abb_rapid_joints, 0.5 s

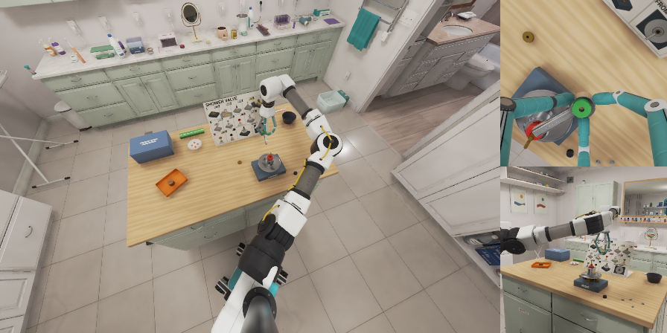R joints 34 106 -24 70 -80 101 -89, 342 -710 1094, 1 0 -100, -46 -89 0, 26, tips 0 -20 198, 16 10 199, -16 10 199. Torso joints 327. Base. Head -59 58. Camera 57 -73 1837, 27 -44 -85, -85 -52 0
MoveAbsJ [34.1,106.2,-24.2,69.8,-79.8,101.2,-89.5], vmax, fine, tool0;
g_MoveTo 25.6;
Set_thumb [0.0,-19.8,198.2];
Set_index [16.1,10.1,199.0];
Set_middle [-16.1,9.9,198.7];
Set_torso [327.0];
Set_base [0.0,0.0,0.0];
Set_head [-58.7,58.1];

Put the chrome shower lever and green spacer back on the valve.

MoveAbsJ [45.3,121.1,-36.5,87.3,-67.8,100.3,-96.0], vmax, fine, tool0;
g_MoveTo 10.7;
Set_thumb [0.0,-0.3,191.6];
Set_index [-9.0,-7.0,187.9];
Set_middle [7.5,-4.3,188.8];
Set_torso [327.9];
Set_base [-0.1,-0.2,0.0];
